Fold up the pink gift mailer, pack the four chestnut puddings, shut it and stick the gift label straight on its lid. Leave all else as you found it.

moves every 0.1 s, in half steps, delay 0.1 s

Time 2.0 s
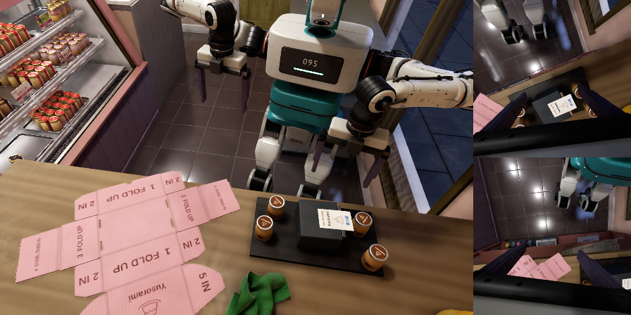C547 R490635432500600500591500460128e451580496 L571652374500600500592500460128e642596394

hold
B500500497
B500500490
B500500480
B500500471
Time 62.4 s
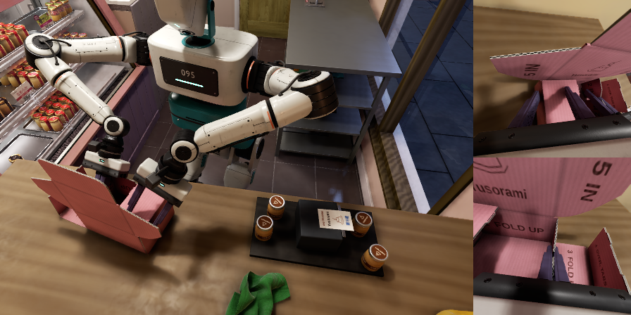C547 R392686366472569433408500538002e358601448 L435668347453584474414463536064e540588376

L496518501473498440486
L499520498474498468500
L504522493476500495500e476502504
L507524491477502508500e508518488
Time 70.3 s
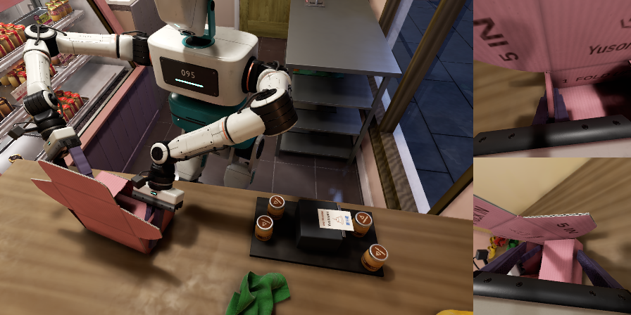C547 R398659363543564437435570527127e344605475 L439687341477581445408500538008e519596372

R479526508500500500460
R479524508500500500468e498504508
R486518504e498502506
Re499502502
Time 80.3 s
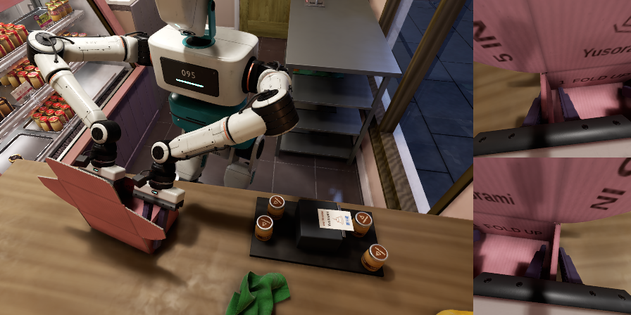C547 R394690364478584450409501541032e363598445 L439687341478581445407500538031e520597372

R498488499
R500498500
hold
hold
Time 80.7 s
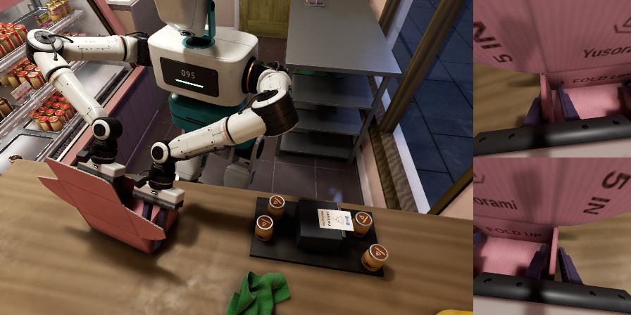C547 R393687364475581447409500542032e362597446 L439687341478581445407500538031e520596372

hold
R504462509502500499500 L503456505500500500532e510470509
R507424519505498497500 L507412512e524446519
R510404524507498498500 L512394518e533442524
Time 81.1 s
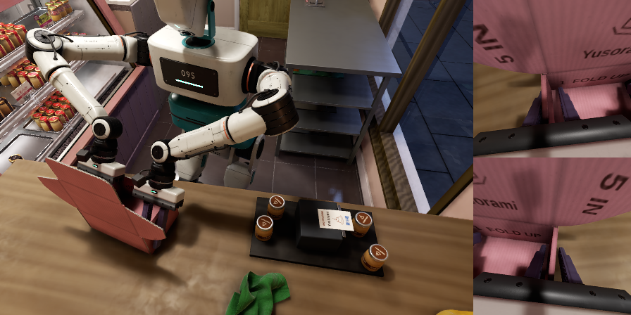C547 R394684364476582448409500542032e362595447 L439684341478581445407500538031e521594373

R509412526507498496500 L518404518502498499500e537450523
R493426533505498491500 L543428523514494494500e548460520
R472444546500498485500 L572454533528490489508
R451466555497500480500 L593478531531490488500
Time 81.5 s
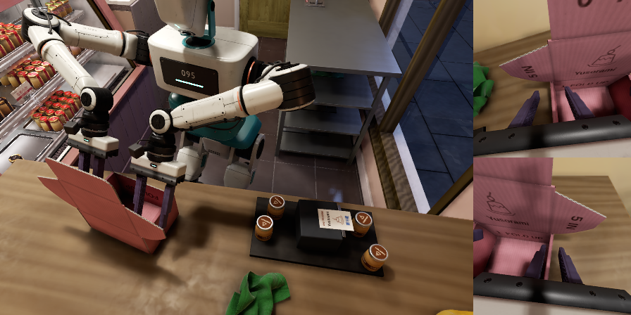C547 R394665370480584450408502540032e359586457 L445663346480583448407500536063e529583378

R442486558496500478500 L604496522528488489500
R437494559494500477500e445546619 L609506506516488494500
R440496558494500477500 L608506494507490498500
R463498535498500487500 L607506489502490499500
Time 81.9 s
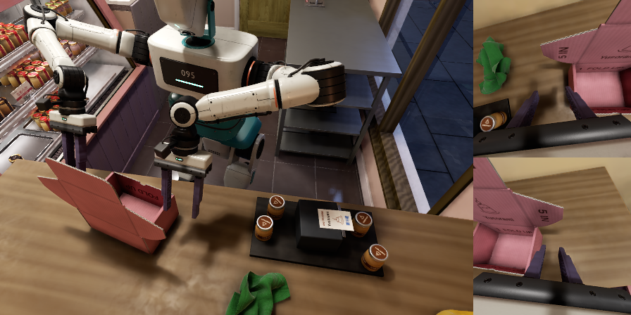C547 R382660383494585447410518539032e346592481 L466660350489592463404500528067e548584381

R488502511 L606506487501488498500e589526532
L607508483501488498500e585530537
R500500500500500500500 L606506485501490498500e585544539
L604504486501490498500e585562539
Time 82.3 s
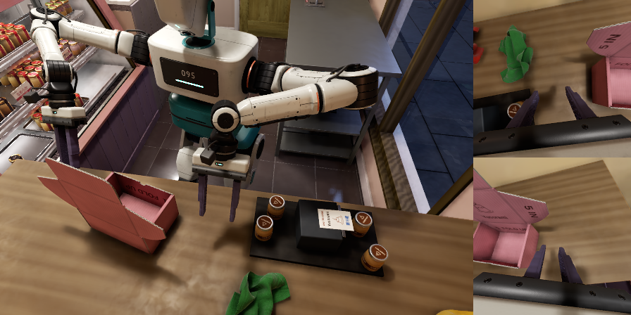C547 R378660388499584446411524539032e343597491 L490661348492593463402499521067e569590388

L604504486501490498500e579568544
L606506485501490498500
L606504485499490498500
L604504486499490498500
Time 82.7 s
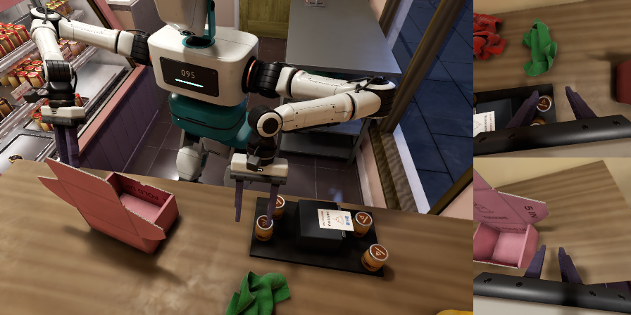C547 R378659388499584446411524539032e343597491 L513662344494593463401499514067e586605398

L604504486501490498500
L606504485501490498500
L604504484501490498500
L604504486501488498500
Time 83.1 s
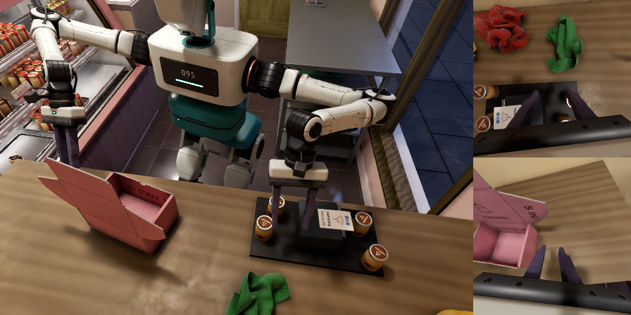C547 R378659388499584446411524539032e343597491 L536663341497593463400499507067e596620410

L604506486501488498500e515552542
L604504486498490499500e510550538
L604504484498490499500e506538531
L606504485501490498500e504528524
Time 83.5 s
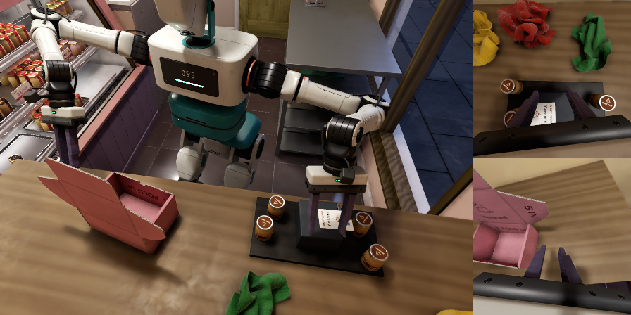C547 R378660388499584446411524539032e343598491 L559664338500593462400499499067e600632419

L604504486501490498500e501524519
L604502486499490498500e500518515
L598504486499490498500e501510511
L559502492
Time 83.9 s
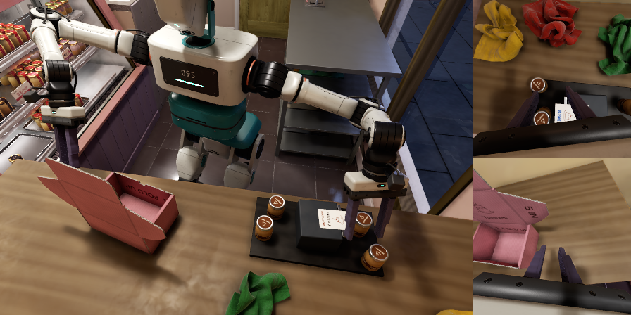C547 R378659388499584446411524539032e343597491 L582665335503593463400499492067e600637424

L520500497
hold
hold
hold
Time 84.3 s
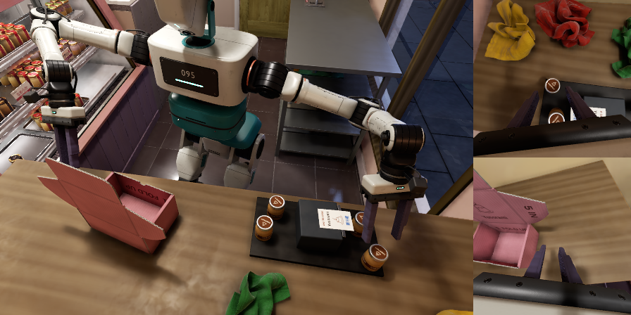C547 R378660388499584446411524539032e343597491 L590665334504593463401500489067e600638425

hold
L499532483
L500564471
R501500498 L502568471
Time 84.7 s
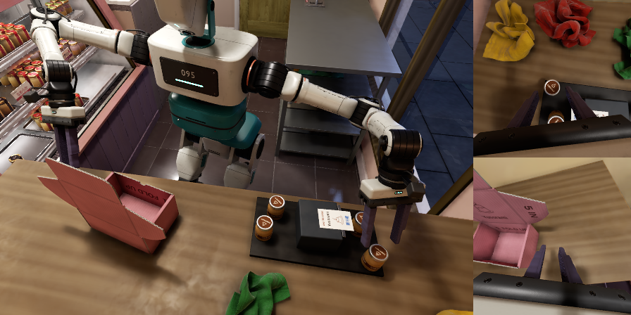C547 R378659388499584446411524539032e343597491 L590670332504593463401500489067e600638425

L502552478e499504498
L502536486
L500522492
L501512496
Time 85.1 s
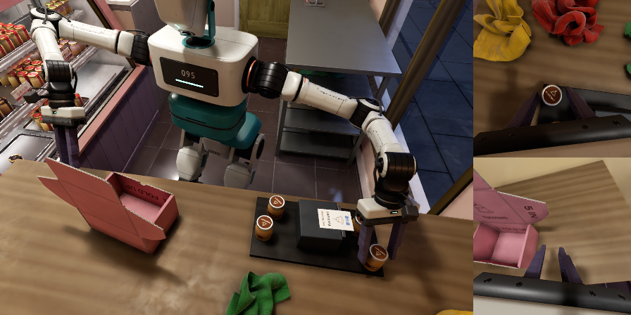C547 R378659388499584446411524539032e343597491 L590681328504593463401500489067e600637424

hold
hold
L500498500500500500468
hold
hold
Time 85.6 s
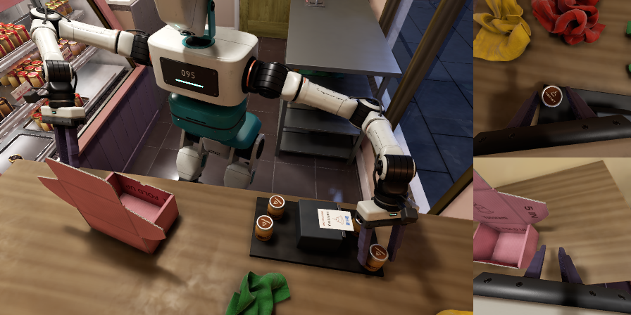C547 R378659388499584446411524539032e343597491 L590681327504593463401500489067e600637424

hold
hold
hold
hold
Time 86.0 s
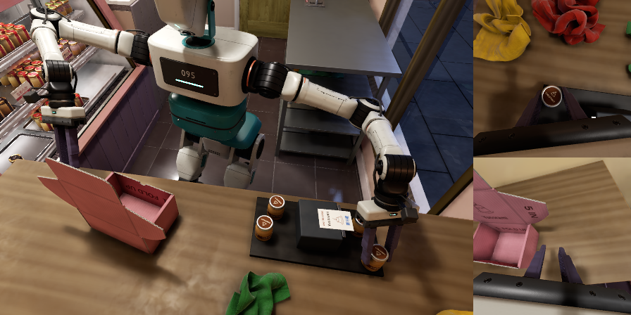C547 R378659388499584446411524539032e343597491 L590681327504593463401500489047e600637424

hold
hold
hold
L499500502
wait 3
L500454500
L500410500
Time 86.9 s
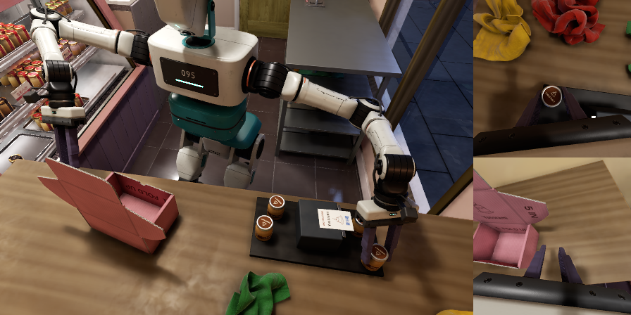C547 R378659388499584446411524539032e343597491 L590681328504593462401500489047e600637424

L498390499e495470467
L494394500e493470467
L467412505500502500500
L437436511500506500500
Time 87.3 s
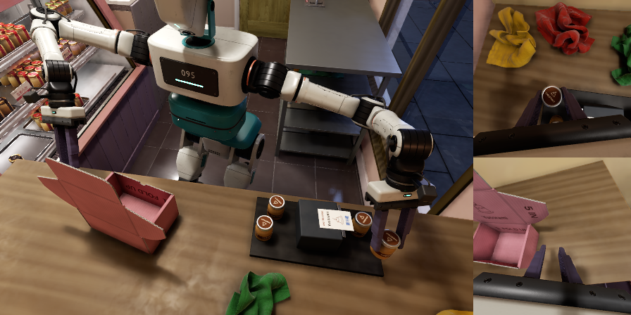C547 R378659388499584446411524539032e343597491 L590660328504593463401500489047e599631419

L413466514500508500500
L401490517500510500500
L397502518500510500500
L395502518499510502500
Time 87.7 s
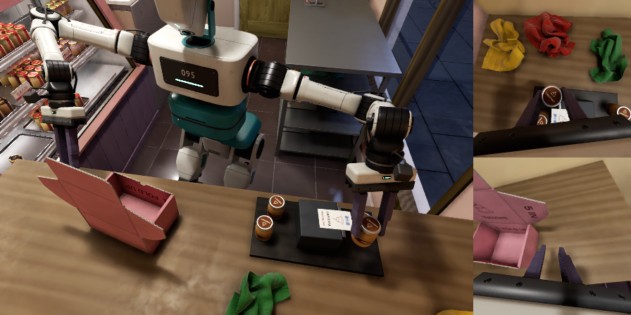C547 R378659388499584446411524539032e343597491 L573652331503593462400501495047e598626415

L393502519501510502500
L393500519501510502500
L395500518500510500500
L395500518499510502500
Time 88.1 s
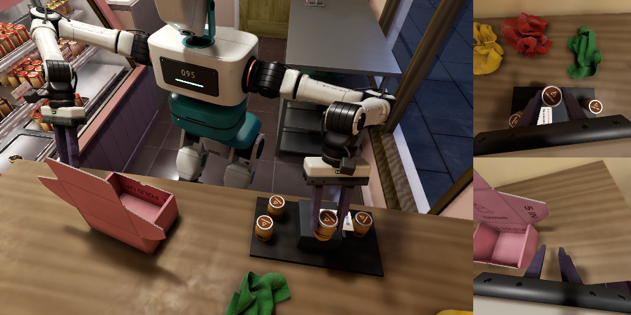C547 R378659388499584446411524539032e343597491 L549652335500593463400501502047e596620410

L395500518499510502500e474450466
L394500520499512502500
L397498518500510500500
L397502518502510501500
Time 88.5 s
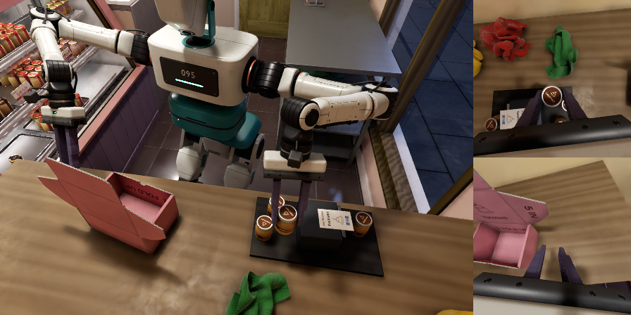C547 R378659388499584446411524539032e343597491 L526652339497592462400500510047e590609402

L395500518499510502500e446446457
L394500520499510502500e439444460
L394500520499510502500e431448459
L395500518499512502500e426454462
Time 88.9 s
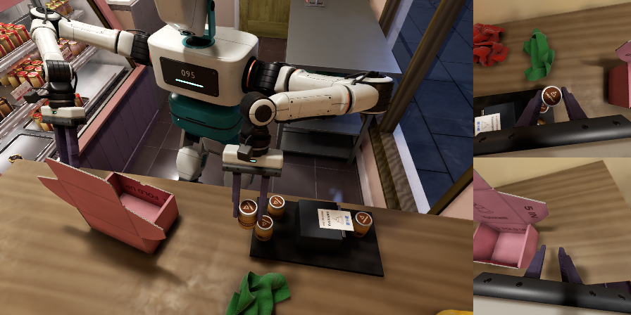C547 R378659388499584446411524539032e343597491 L503653343494593463401501517047e578596392

L395498518499512502500
L395498518499510502500
L395500518499510502500
L395500518500510500500e409474476
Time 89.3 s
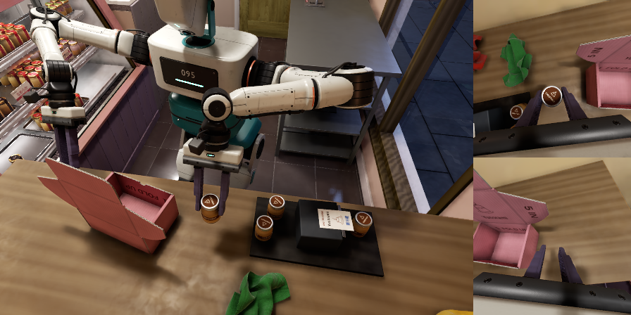C547 R378659388499584446411524539032e343597491 L480653347491593463403501524047e560587384

L397500518500510500500e407476484
L396500520499510502500e408482488
L397500518499508502500
L395502518499508502500
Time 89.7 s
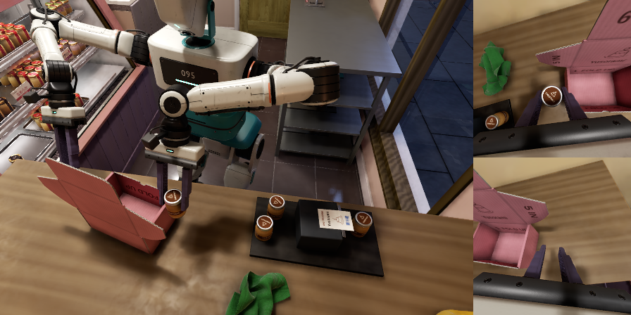C547 R378660388499584446411524539032e343597491 L457653351489593464405501531047e539582379

L395504518499506502500
L396504516499506502500
L398502516499506502500
L398502516499506502500
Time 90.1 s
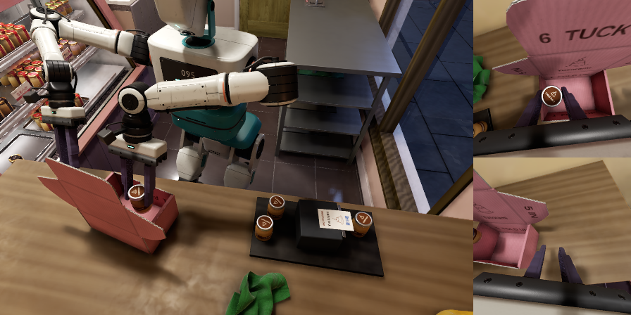C547 R378659388499584446411524539032e343597491 L434654355487593465407500536047e517583379

L398504516498506501500
L404502516498506501500
L441500510
L481498501
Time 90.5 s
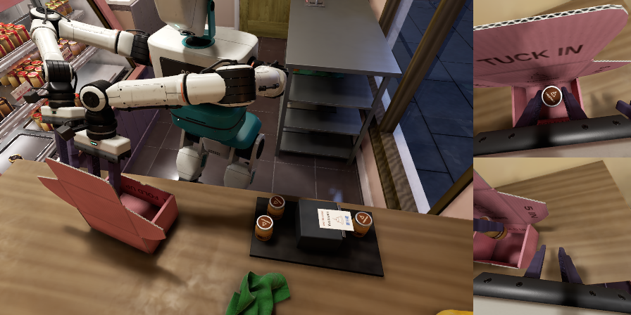C547 R378659388499584446411524539032e343597491 L412655359486593466408501540047e496587383

L501498496
hold
hold
hold
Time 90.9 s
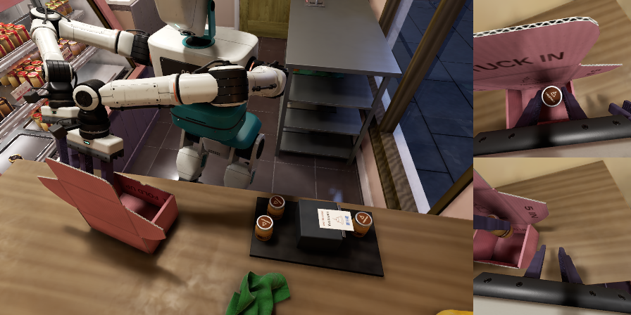C547 R378659388499584446411524539032e343597491 L409655359485593465408500540047e494587384

L501532498e496506499
L501566498
L500580500
L500576500
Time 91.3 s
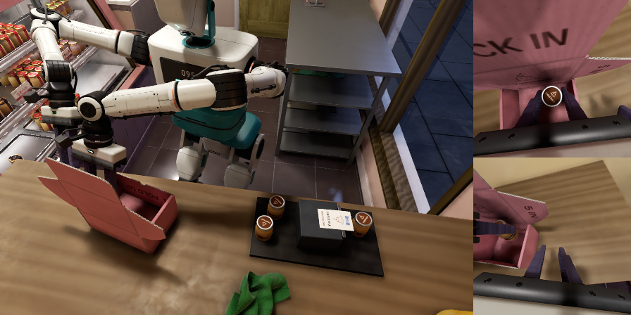C547 R378660388499584446411524539032e343598491 L409664359485593465408500540047e493589383

L501576502
L501572502
L500552500
L500528500
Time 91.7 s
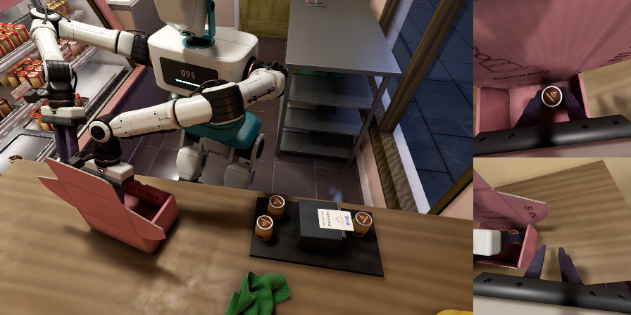C547 R378659388499584446411524539032e343597491 L409681359485593465408500540047e491596381

L500512500
L500508500500500500516
L500504500
hold
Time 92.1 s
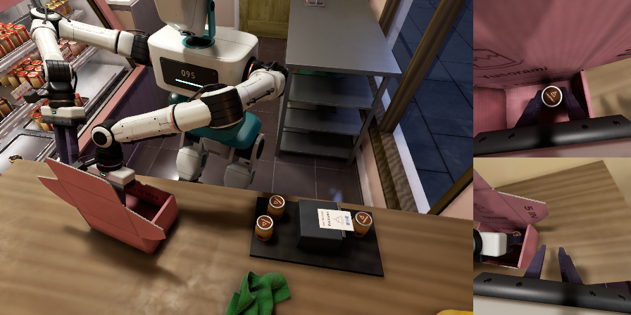C547 R378659388499584446411524539032e343597491 L409683359485593465408500540047e491599381

hold
hold
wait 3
L503454505
L507408510
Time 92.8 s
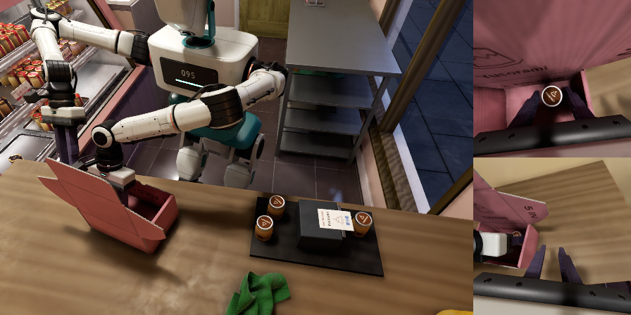C547 R378659388499584446411524539032e343597491 L409684359485593465408500540063e491599381

L523394509
L541408501501502498500
L569442493502506499500
L592474483502510501500e600472479
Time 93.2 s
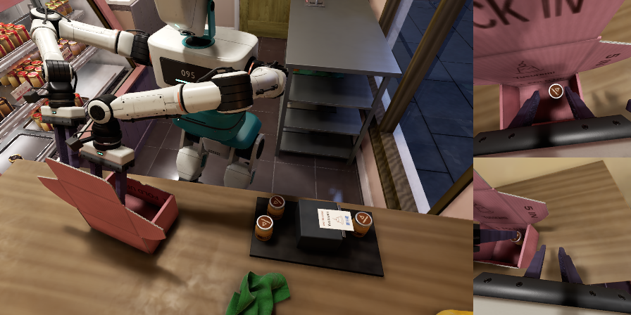C547 R378659388499584446411524539032e343597491 L414663361485592465409500541063e498588381

L604494478500510500500
L608500479501510498500
L608502479501510498500
L609502477501508498504
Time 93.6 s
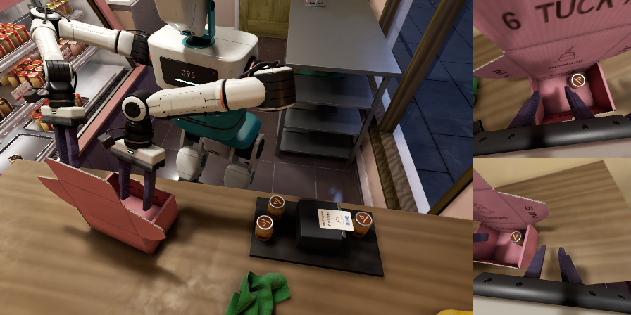C547 R378659388499584446411524539032e343597491 L436660357482592467412500548063e522584377

L607502481501510498500
L606502485501510498500
L609502492501512498500e613522526
L609504496501514498500e615528535
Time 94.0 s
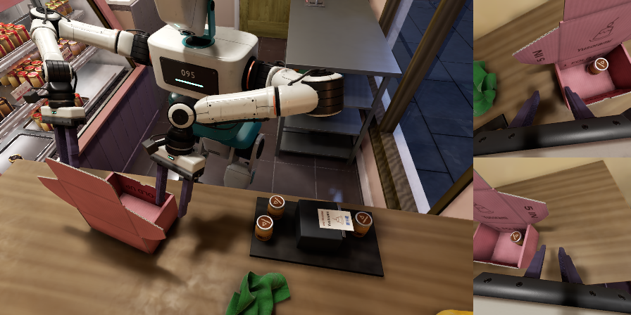C547 R378659388499584446411524539032e343597491 L459660353479592468416500555063e548588378

L608504500501514498500
L608504502502514499500
L607506504502514499500
L610506502501514498500
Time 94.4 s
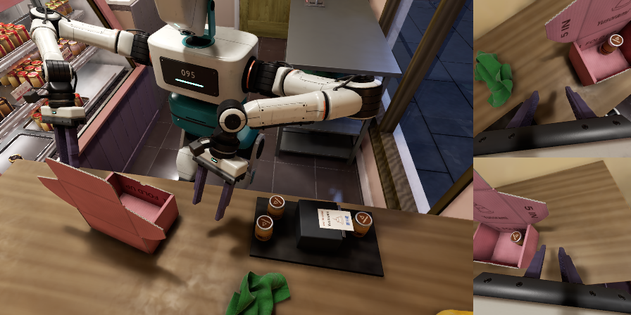C547 R378659388499584446411524539032e343597491 L483661353476592471423500564067e573598387

L610504502501514498500
L608504502501514498500
L608504502501514498500
L610504502501514498500
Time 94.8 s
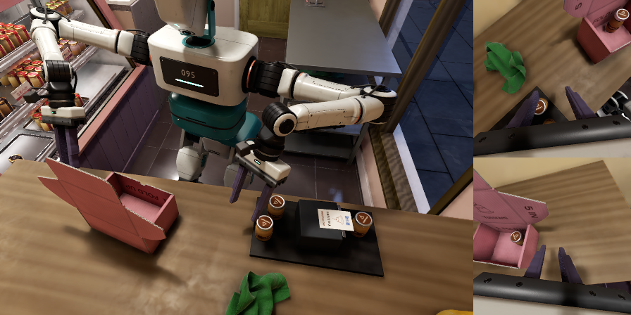C547 R378659388499584446411524539032e343597491 L507662353473592474431500572067e592613403

L610504502501514498500e532570570
L610506502501512498500e522568562
L610506502501512498500e513560556
L610504500501514498500e508544546
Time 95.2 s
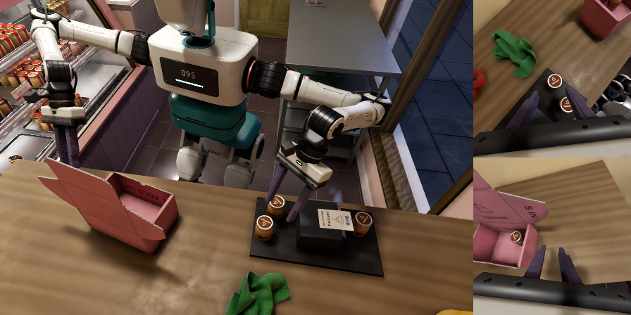C547 R378660388499584446411524539032e343598491 L531663354470592476439500579067e600630419

L610504500502514499500e504534537
L612504501502514499500
L612502501501514498500e506506531
L612504503501514498500e510484532
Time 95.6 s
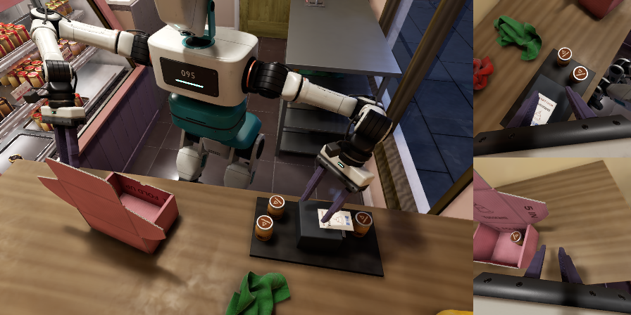C547 R378659388499584446411524539032e343598491 L555664355467592480448500585067e601639429

L610504502501514498500e511468526
L610504500501514498500e510464517
L610504500501514498500e507464506
L602502500499512498500e505464497
